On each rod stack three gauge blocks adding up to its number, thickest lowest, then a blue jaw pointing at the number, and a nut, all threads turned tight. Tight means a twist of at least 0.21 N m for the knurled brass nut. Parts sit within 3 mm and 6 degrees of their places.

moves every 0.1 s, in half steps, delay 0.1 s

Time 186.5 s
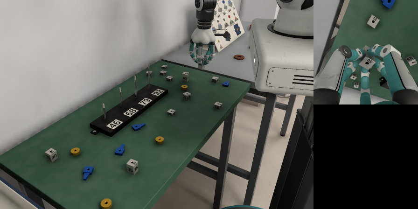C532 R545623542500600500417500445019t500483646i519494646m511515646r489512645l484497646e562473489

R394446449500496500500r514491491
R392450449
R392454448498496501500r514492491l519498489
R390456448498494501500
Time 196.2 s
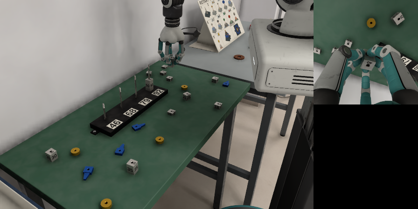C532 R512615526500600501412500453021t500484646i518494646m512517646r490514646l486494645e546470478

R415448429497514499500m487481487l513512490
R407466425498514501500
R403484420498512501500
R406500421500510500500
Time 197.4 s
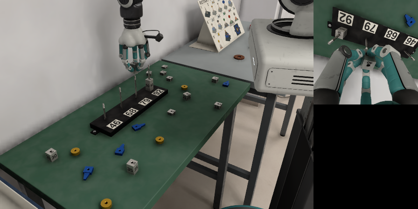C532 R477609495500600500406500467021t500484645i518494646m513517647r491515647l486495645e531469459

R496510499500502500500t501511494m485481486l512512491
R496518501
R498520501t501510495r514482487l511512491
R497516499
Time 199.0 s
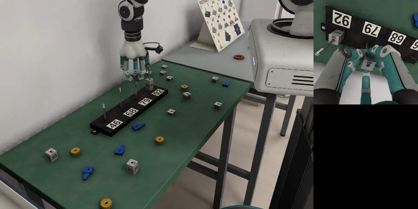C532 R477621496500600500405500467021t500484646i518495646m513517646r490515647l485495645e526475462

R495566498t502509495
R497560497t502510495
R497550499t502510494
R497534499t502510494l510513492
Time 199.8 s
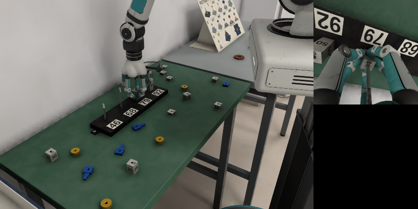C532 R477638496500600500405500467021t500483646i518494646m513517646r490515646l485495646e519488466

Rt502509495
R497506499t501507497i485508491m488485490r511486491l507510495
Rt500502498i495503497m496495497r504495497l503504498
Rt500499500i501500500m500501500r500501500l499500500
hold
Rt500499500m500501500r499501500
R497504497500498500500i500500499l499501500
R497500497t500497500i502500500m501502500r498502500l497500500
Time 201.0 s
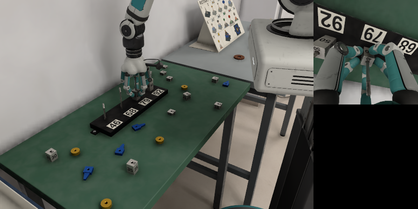C532 R477634496500600500406500466036t500475646i525492646m517522647r486520647l477492646e521485465

R497406492i500500501m499499500l499500501
R497412480
R496440442
R498472401499498498500
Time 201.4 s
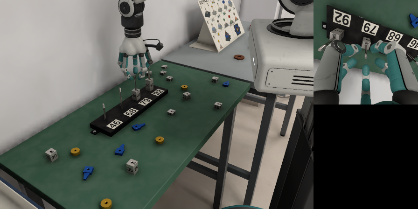C532 R477614494499600500406499466041t500471646i528491647m517524647r484523647l472491647e529471459

R498498377
R496510372499496498500
R497516374499496498500
R498520375500496500500
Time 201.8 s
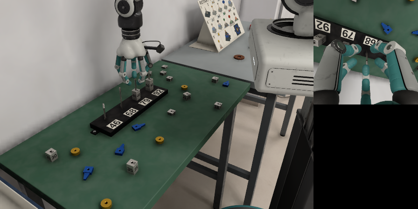C532 R478611470500600500406500465041t500471646i527491647m517523647r484523647l472491647e529465447

R499522375498494501500
R499526375498494501500
R498530375498494501500
R498532375497494499500
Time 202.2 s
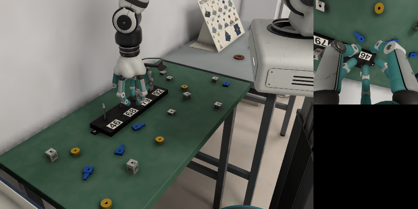C532 R478615443500600501408500461041t500471646i527491647m517523647r484523647l472491647e526465434

R498536377
R496538378498496501500
R498544382
R498548394
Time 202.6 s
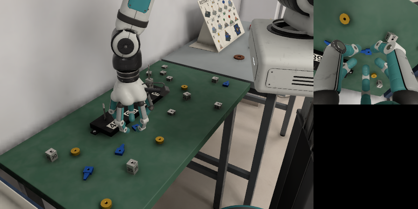C532 R479622417500600500409500458041t500471646i527491647m517523647r484523647l472491647e522469419

R497546427500498500500
R497540461
R496526484497500499500
hold
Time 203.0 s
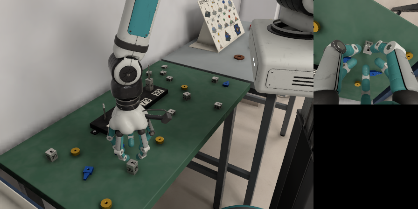C532 R479631401500600501410500457041t500471646i527491647m517523647r484523647l472491647e517476408

hold
hold
hold
hold
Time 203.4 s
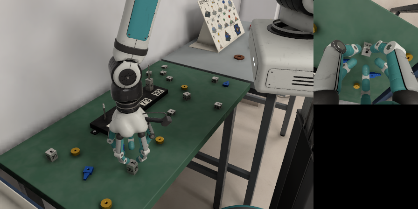C532 R480632400500600500410500457041t500471646i527491647m517523647r484523647l472491647e517477408

R495504498
R495506498
hold
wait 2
R497518497
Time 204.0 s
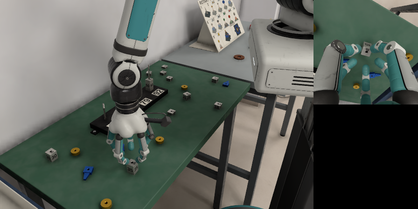C532 R479632400500600500410500457041t500471646i527491647m517523647r484523647l472491647e517477408

R497536497
R497548497
R499548498
R497538499
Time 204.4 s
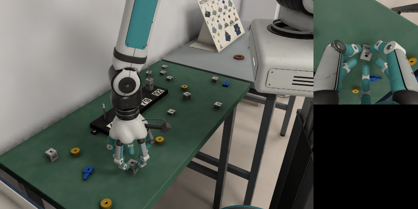C532 R479638400501600500410500457041t500471646i527491647m517523647r484523647l472491647e513482407

R497526499
R499516498
hold
hold
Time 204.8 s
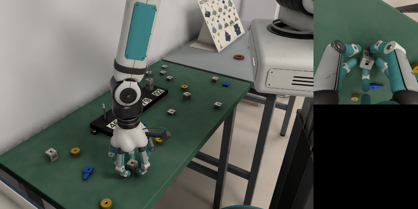C532 R479644400500600500410500457041t500471646i527491647m517523647r484523647l472491647e511486406

hold
Rt500502501i496501500m498497500r502497500l504501500
Rt500504501i495502500m497496500r503495500l505501500
Ri495502500m497496500
Rt500506500i494502500m497496500r503495500l505502500
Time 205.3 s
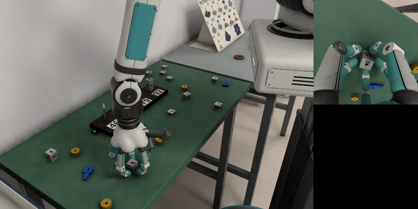C532 R479644400500600500410500457035t500474647i524492647m515521647r485520647l476492647e511486406

Rt500506500i494502500m497496500r503495500l505502500
Rt500506500i494502500m497496500r503495500l505502500
Rt500506500i494502500m497496500r504495500l506502500
Rt500502499i498500499m499499499r502498499l502501499
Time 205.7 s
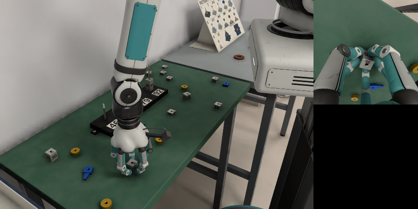C532 R479644400500600500410500457025t500480648i519494648m513517647r488516648l480494647e511486406

Rt500507496i491503494m494493495r506492494l509503495
Rt500512493i483505489m490486490r511485489l516506490
Rt500516491i478507486m486482487r514481486l521507487
Rt500512494i482506490m489485490r512485489l516507491
R496490499t500509495i485505492m491487492r510487491l510507494
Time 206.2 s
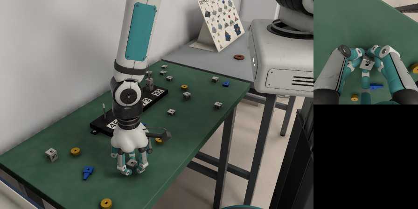C532 R479644400500600500410500457022t500482646i517495646m512516646r489515647l484493646e511487406

R496472501l508508494
R493452522
R489440557500502500500l508509494
R481436588500504500500t500511494i483506490m490485490r512486489l510509493
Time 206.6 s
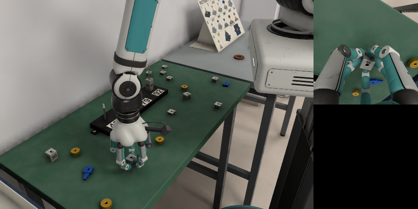C532 R479638402500600500410500457022t500482646i517495646m512516646r489515647l484493645e513482408

R478442604t500512494i481506489m489483489r513484488l512510492
R477450608502504499500t500513493i479507487m487481487r514482487l514511491
R476454611502506499500
R477456613502506499500
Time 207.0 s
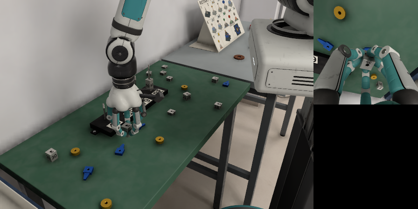C532 R475624423500600499409500459021t500482646i517495646m512516646r489515646l485493645e519472423

R476462617502506499500l513512491
R474466618502506499500
R474470618502506499500
R474474616502506499500
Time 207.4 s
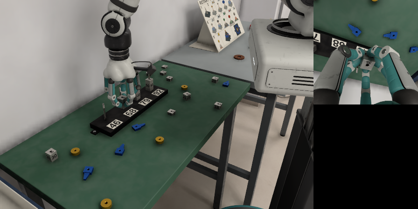C532 R470615449500600499407500463021t500483646i517495646m512516646r489515647l485494645e523469437

R476480615i480508487m488482487r515482486l512512491
R479494595502502499500
R486510562
R490514531
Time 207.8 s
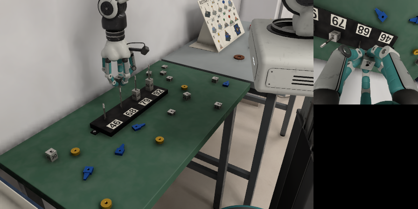C532 R465611473500600499406500466021t500483646i517495646m512516646r489515647l485494645e524471448

Rm488481487r514483486l512513491
hold
R497502499500502500500
hold
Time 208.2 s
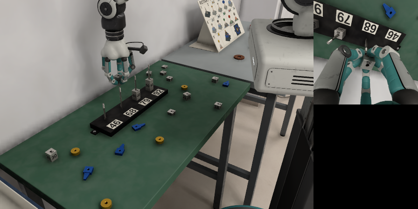C532 R464612477500600500406500466022t500483646i517495646m512516646r490516646l485494645e523472450

hold
Rr514482487l511513492
R497504499
R499510498500502500500
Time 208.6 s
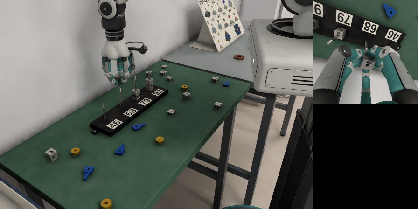C532 R464612477500600500406500467022t500483646i517495646m513516646r490516646l485495645e523473450

R500518500500504500500t501512494r514481486l510513492
R500520500
R497516499
R497514499
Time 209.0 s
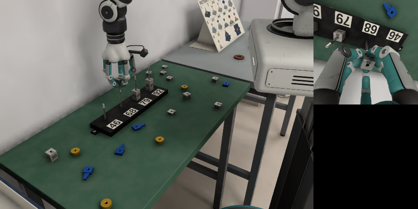C532 R465616477500600500405500469022t500483646i517495646m513516646r490516646l484495645e522474451

R497512499
R497508499
Rt501511493i479509486m487480486
hold
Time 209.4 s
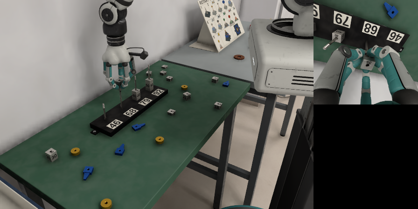C532 R465617477500600500405500469022t500483646i517495646m513516646r490516646l484495645e521475451

Rt501511494l509513493
hold
hold
Rt501511494
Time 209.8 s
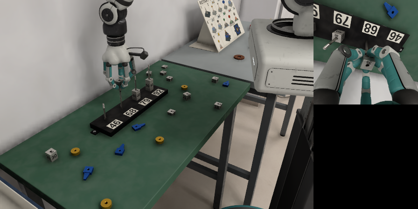C532 R465617477500600500405500469022t500483646i517495646m513516646r490516647l484495645e521475451

Rt501511494
Rt501511494m486480486
Rt501510494
Rt501510494l508514493
Rt501510494
R497514499t501510495
R497532499t501510494i480510486l508513493
R497552499t501510495m486480485
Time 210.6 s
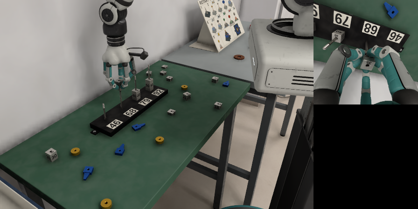C532 R465618477500600500405500469022t500483646i517495646m512516646r490516647l484495645e521476452

R497568499t501510494
R498574501t502510495
R498570501t502510495i480509487
R497556499t502510495
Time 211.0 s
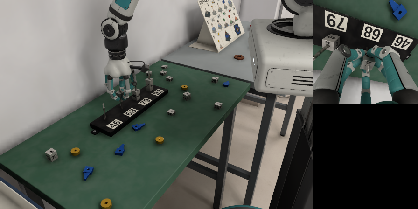C532 R465631477500600499405500469022t500483646i517495646m512516646r490516647l484495645e515485454

R497536499t502510495
R497518499t502510495
Rt502510495i480510487
Rt502510495
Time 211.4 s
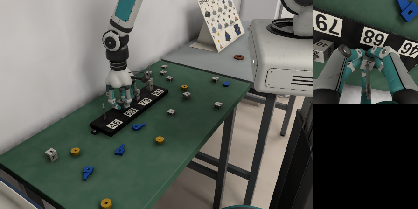C532 R465639477500600500405500469022t500483646i517495646m512516646r490516646l484495645e512490455

Rt502510495
Rt502510495
R497506499t501505497i490505494m492489493r508490493l505505497
Rt500500499i499500500m500499500r500499500l501500500
Rt500499500i501500500m500501500r500501500l499500500
Rr499501500
Rt500499500i500500499m500500499l498501499
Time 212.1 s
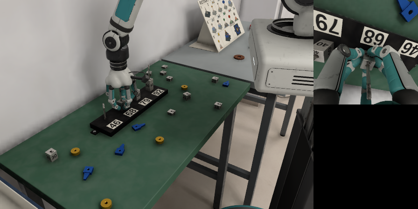C532 R465639477500600500405500469025t500481646i519494647m514518647r489517647l484494646e512490455

R497504499i501500500m500500499r500501500l498500500
R497492499500498500500t500494500i505499499m502503499r497504499l494499500
R497474499t500490501i509497500m505507500r494507500l490498501
R497450499t500492500m505507500r495505500l492498501
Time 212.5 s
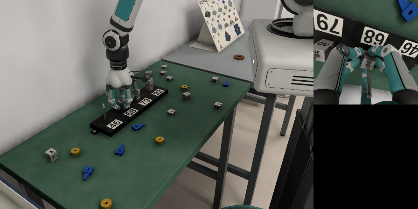C532 R465638478500600500405500468030t500478646i521494646m515520646r487519646l480494645e512490455

R499426498i505498500m502504500
R496412495t500499500m500500501r499501500l498499501
R492410490m498498500
R474430469
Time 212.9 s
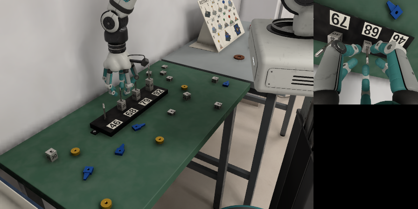C532 R464621477499600500405499468042t500472646i527492646m518524647r483523647l474492647e518479453

R447462436i500500501m499499500
R426492412
R419510404
R421518405
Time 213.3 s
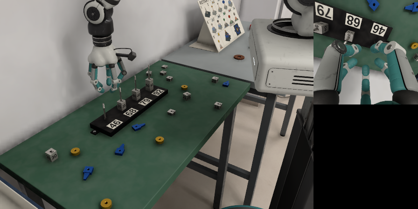C532 R453613463500600500405500468041t500472647i527492647m517523647r483523647l473492647e518475444

R424520406500498500500
R424524406
R424530406
R424536406
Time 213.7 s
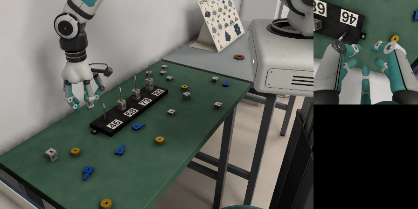C532 R437617442501600500406501467041t500472647i527492647m517523647r483523647l473492647e510484434

R424538408
R428542411
R432548416499498503500
R444548433
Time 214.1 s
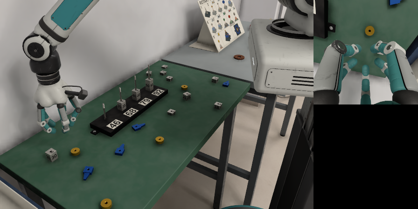C532 R422625423501600500406501467041t500472647i527492647m517523647r483523647l473492647e502500424

R465544462
R483534483
hold
R495506498500500500500
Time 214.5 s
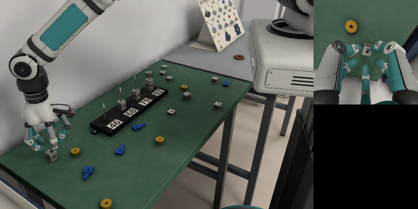C532 R417633415500600500406500466041t500472647i527492647m517523647r483523647l473492647e499514419

hold
hold
R496520499
R495536498500502500500
